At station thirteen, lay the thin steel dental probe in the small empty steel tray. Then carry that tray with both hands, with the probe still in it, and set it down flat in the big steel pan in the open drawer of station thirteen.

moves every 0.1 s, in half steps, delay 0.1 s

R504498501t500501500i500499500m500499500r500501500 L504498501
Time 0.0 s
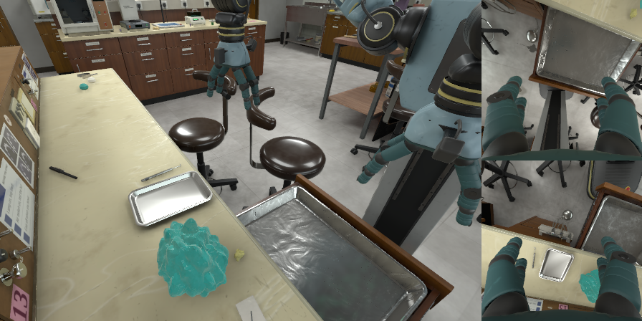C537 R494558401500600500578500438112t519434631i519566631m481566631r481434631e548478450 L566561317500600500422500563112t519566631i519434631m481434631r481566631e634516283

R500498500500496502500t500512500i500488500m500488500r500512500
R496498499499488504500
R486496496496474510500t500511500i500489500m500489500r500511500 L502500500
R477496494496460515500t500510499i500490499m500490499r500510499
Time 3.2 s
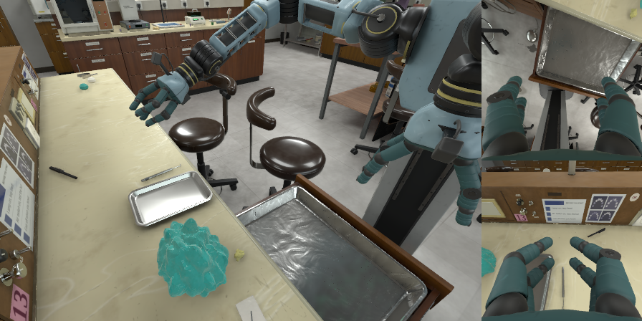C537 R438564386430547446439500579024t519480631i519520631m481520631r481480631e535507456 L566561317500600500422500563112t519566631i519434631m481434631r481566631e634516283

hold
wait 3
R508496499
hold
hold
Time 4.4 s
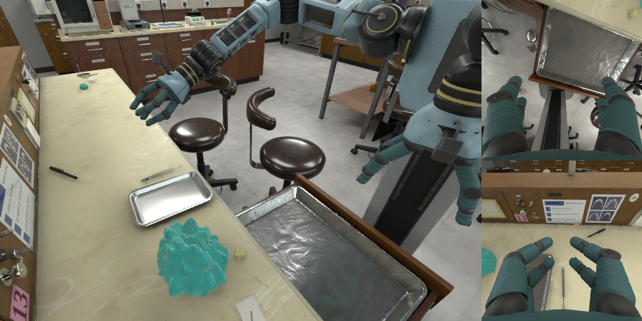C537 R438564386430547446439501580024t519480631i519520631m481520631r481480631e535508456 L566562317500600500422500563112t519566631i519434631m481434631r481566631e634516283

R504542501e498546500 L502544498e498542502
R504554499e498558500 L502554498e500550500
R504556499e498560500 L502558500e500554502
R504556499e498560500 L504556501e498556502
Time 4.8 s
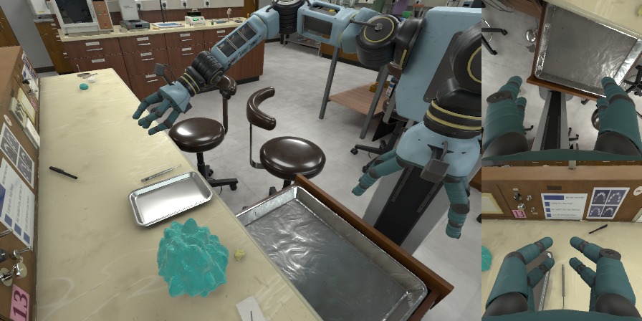C537 R438572386430547446439501580024t519480631i519520631m481520631r481480631e535514457 L566570317500600500422500563112t519566631i519434631m481434631r481566631e634522283

R506548501e498552500 L504548501e498552502
R506544501e498548500 L504544501e498546502
R504540501e498544498 L502540500e498542502
R504546501e498548498 L502546500e498546502
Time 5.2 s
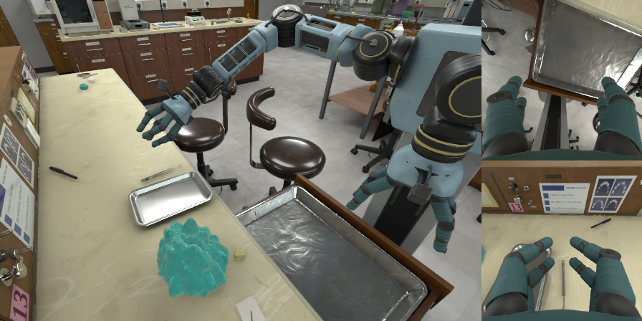C537 R439580386430547446439501580024t519480631i519520631m481520631r481480631e535524457 L566578317500600500422500563112t519566631i519434631m481434631r481566631e634531283

R504546501e498550498 L502548500e498550502
R504548501e498552498 L502548500e498552502
R504548499e498554498 L504550501e498552502
R504550499e498552498 L504550501e498554502
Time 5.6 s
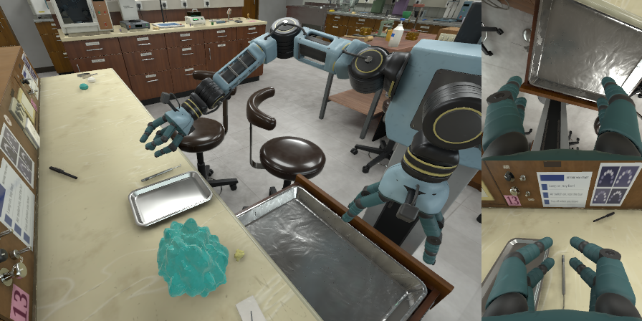C537 R439589386430547446440501580024t519480631i519520631m481520631r481480631e535532457 L566587317500600500422500563112t519566631i519434631m481434631r481566631e634539283

R504542499e498546498 L504544501e498548502
R504528501e498532498 L502528500e499536504
hold
hold
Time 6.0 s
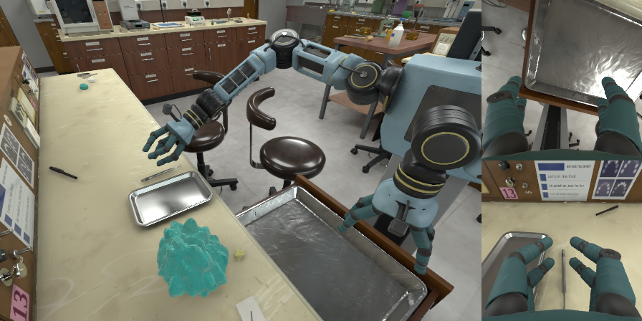C537 R439596386430547446440501580024t519480631i519520631m481520631r481480631e535540457 L566594317500600500422500563112t519566631i519434631m481434631r481566631e634547283

hold
L504502501
hold
hold
R502508500t500503499i500497499m500497499r500503499
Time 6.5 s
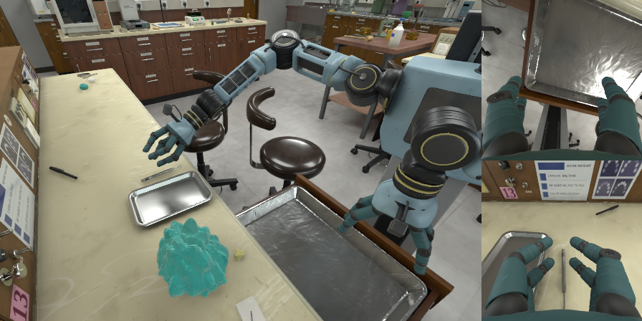C537 R439596386430547446439501580024t519480631i519520631m481520631r481480631e536540457 L566594317500600500422500563112t519566631i519434631m481434631r481566631e634548283

R500518500502500500500t500506498i500491497m500491497r500509497
R496530499t500503499i500496499m500496499r500504499
R494540499t500499501i500501501m500501501r500499501
R496542497
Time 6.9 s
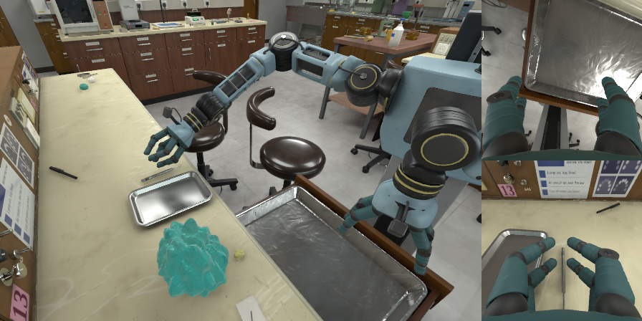C537 R438599386430547447439500580015t519484630i519515630m481515630r481485630e535542456 L566594317500600500422500563112t519566631i519434631m481434631r481566631e634548283

R498540498
R500532498
R502524500i500501500m500501500r500499500
R504518501
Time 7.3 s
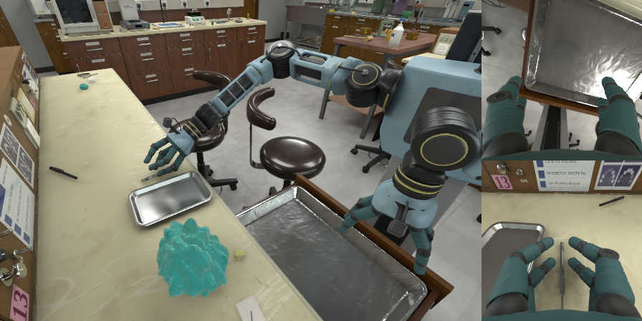C537 R437606386430547447439500580020t519481631i519518631m481518631r481482631e533548456 L566594317500600500422500563112t519566631i519434631m481434631r481566631e634548283

R504512501
hold
hold
hold
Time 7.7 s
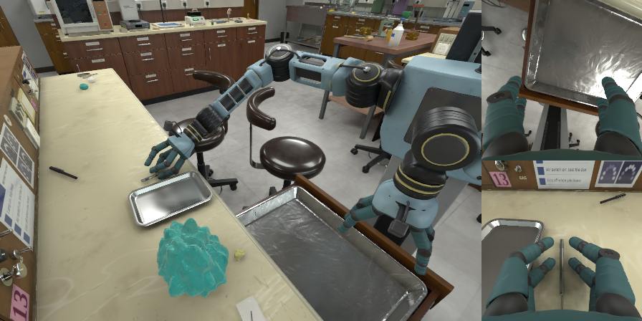C537 R437608386430547447439500580021t519481631i519518631m481519631r481482631e533550456 L566594317500600500422500563112t519566631i519434631m481434631r481566631e634548283

R502506500r500499500
hold
Rt500506500i500495500m500495500r500504500
R502504500
Rt500506500i500495500
R502502500t500506500i500495500m500494500r500505500
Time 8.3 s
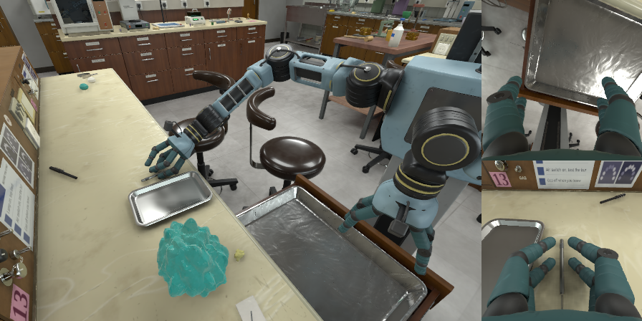C537 R437608386430547447440500580014t519485631i519516631m481518632r481483631e533550456 L566594317500600500422500563112t519566631i519434631m481434631r481566631e634548283

Rt500506500i500495500m500493500r500505500
Rt500506500i500495500r500506500
R504504499t500506500i500495500m500493499r500506500
Ri500495500m500492499r500506500
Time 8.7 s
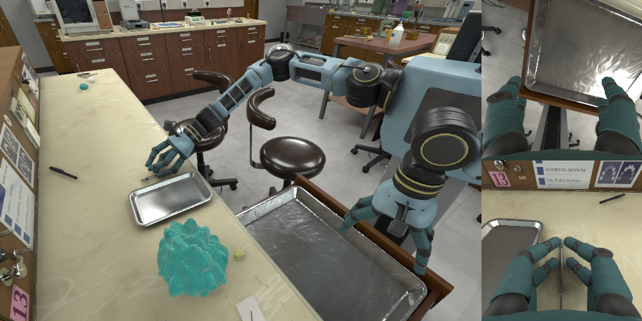C537 R437608386430547447440499580002t519492632i519510631m481514632r481488631e533550456 L566594317500600500422500563112t519566631i519434631m481434631r481566631e634548283

Ri500495500m500492499r500506500
Rt500502499i500497499m500496498r500502499
Rt500505497i500494497m500492496r500506497
hold
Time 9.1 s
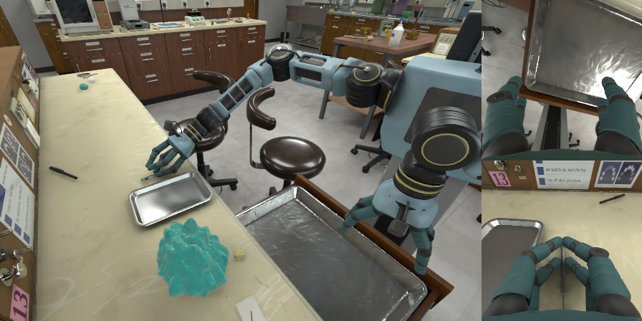C537 R437608386429547447440499580000t519495632i519508632m481512633r481491632e533550456 L566594317500600500422500563112t519566631i519434631m481434631r481566631e634548283

Rt500505498
hold
hold
Rt500504498
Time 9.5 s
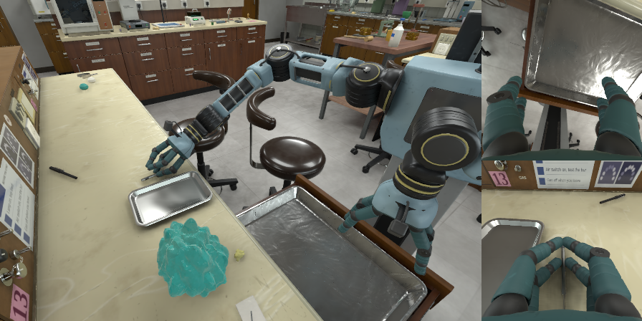C537 R437608386429547447440499580000t519496631i519508631m481512632r481492631e533550456 L566594317500600500422500563112t519566631i519434631m481434631r481566631e634548283

R504506499t500503498i500495497
hold
R504504499
R504496499i500495498
R505486497
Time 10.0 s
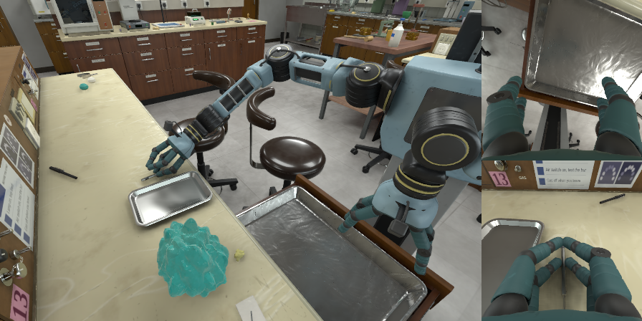C537 R437608386429547447440499580000t519496631i519508631m481512632r481492631e533550456 L566594317500600500422500563112t519566631i519434631m481434631r481566631e634548283

R507474493500500500500
R510464487i500496498
R518462477t500502499r500505498
R524466461
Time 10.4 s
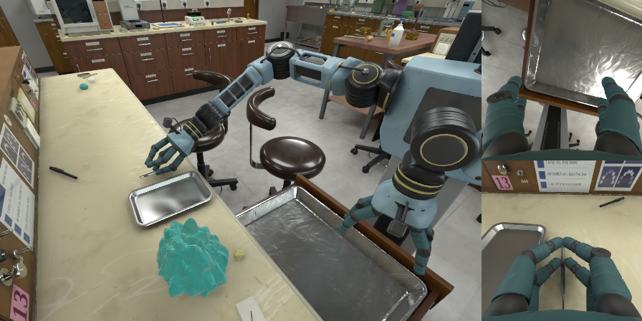C537 R438604385429547447440499580000t519496631i519508631m481512631r481492631e534548456 L566594317500600500422500563112t519566631i519434631m481434631r481566631e634548283

R534478441
R545488424
R550494413
R551496411
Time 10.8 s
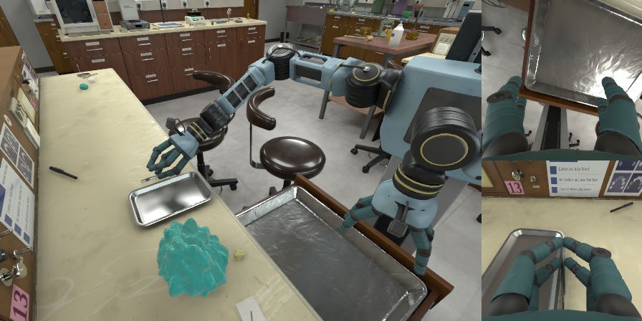C537 R443601374430547447440499580000t519495631i519508631m481512631r481492631e533549456 L566594317500600500422500563112t519566631i519434631m481434631r481566631e634548283

R545496424
R536496441
R522496465
hold
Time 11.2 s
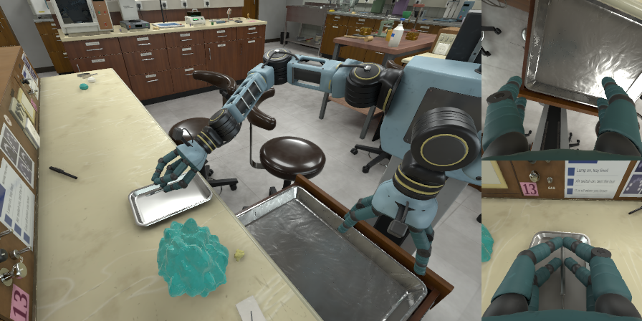C537 R450600362429547447440499580000t519495631i519508631m481512631r481492631e531552453 L566594317500600500422500563112t519566631i519434631m481434631r481566631e634548283

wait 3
Rt500502499
hold
R502498502
hold
Ri500497499
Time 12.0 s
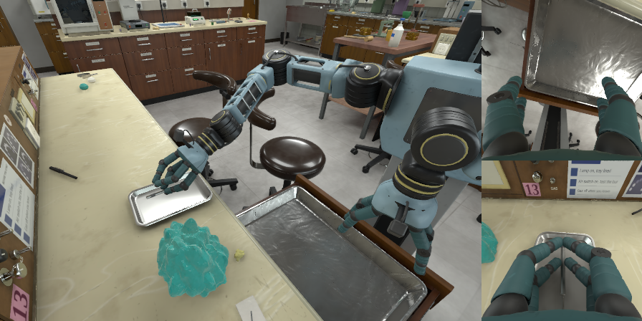C537 R451600361430547447440499580000t519495631i519508631m481512631r481492631e530553452 L566594317500600500422500563112t519566631i519434631m481434631r481566631e634548283

R502498500
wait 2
R500508500i500497498
R500518498
R498528498
R500532498
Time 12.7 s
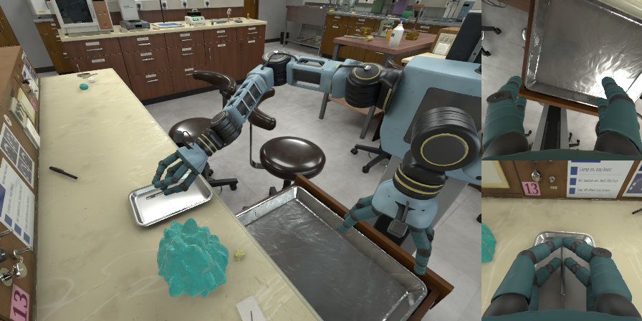C537 R450602361429547447440499580000t519495631i519508630m481512631r481492631e530553451 L566594317500600500422500563112t519566631i519434631m481434631r481566631e634548283

R500526498
R502516500
hold
hold
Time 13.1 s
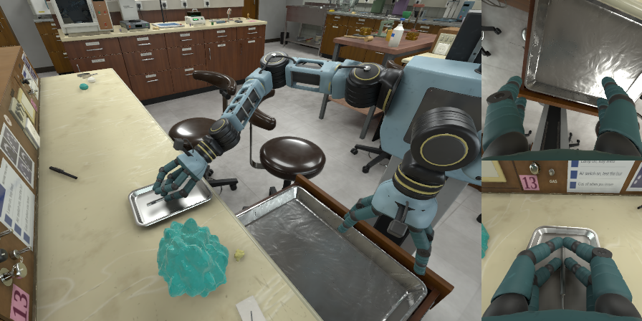C537 R450607360430547447440500580000t519495631i519508630m481512631r481492631e529554450 L566594317500600500422500563112t519566631i519434631m481434631r481566631e634548283

hold
Rt500501499r500505498
Rt500497500i500500499m500496499r500502499
Rt500490500i500507500m500502499r500496499
Rt500486501i500511501m500505500r500492500
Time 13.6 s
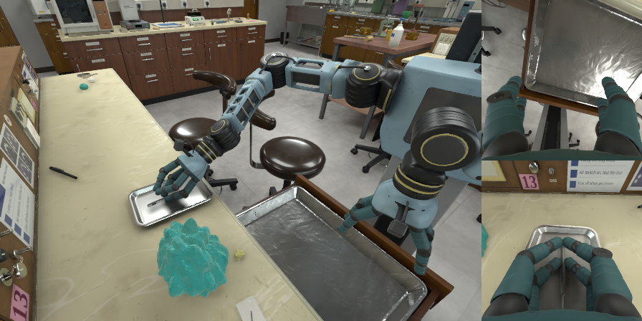C537 R450607360430547447440499580000t519494631i519509630m481512632r481491631e529554450 L566594317500600500422500563112t519566631i519434631m481434631r481566631e634548283

Rm500506499r500492500
R502498500t500494500i500506501m500505500
hold
R502494500i500501500m500501500r500498500
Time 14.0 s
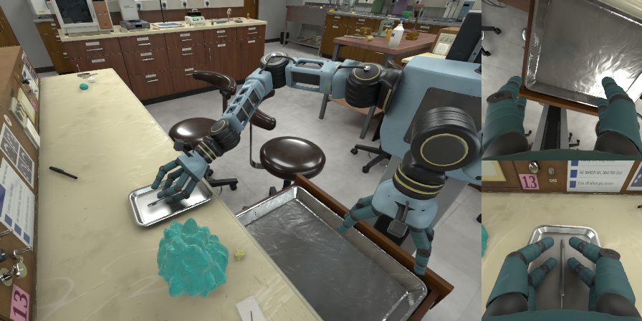C537 R450607361430547447440499580021t519481631i519518631m481517631r481484631e529554450 L566594317500600500422500563112t519566631i519434631m481434631r481566631e634548283

R502490500t500501500i500499500r500498500
R504484501498502498500i500499500r500499500
R506478503497504495500
R511474506493510491500t500501500i500499500r500501500
